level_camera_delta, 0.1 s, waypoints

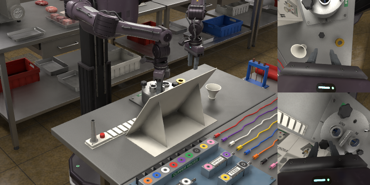R 113 902 1654, 0 100 0, 24 0 97, 36. L 295 861 1851, 0 100 -1, -46 1 89, 41. Base. Camera 1013, 1 49 87, 100 -1 0

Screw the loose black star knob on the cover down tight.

R499499500500417500505 L500501500500500500500 B500500500
